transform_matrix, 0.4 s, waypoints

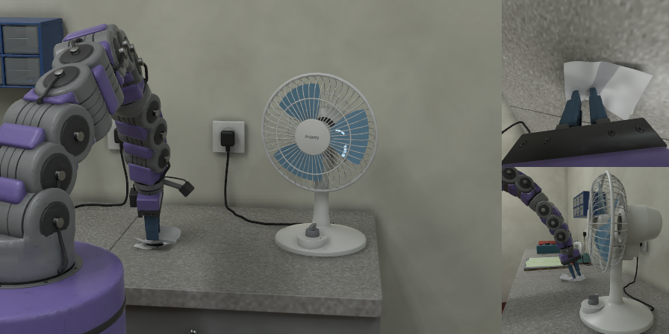R 675 162 19, 29 13 -95, -86 -39 -32, 19. Base. Camera -923 -821 638, 88 40 -24, 42 -91 0
matrix: 0.410 -0.864 0.292 0.675 -0.912 -0.388 0.134 0.162 -0.002 -0.321 -0.947 0.019; gripper: 0.019
base: 0.000 0.000 0.000

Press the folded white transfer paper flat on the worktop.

matrix: 0.409 -0.905 0.119 0.683 -0.913 -0.404 0.061 0.164 -0.007 -0.133 -0.991 0.010; gripper: 0.031
base: 0.000 0.000 0.001
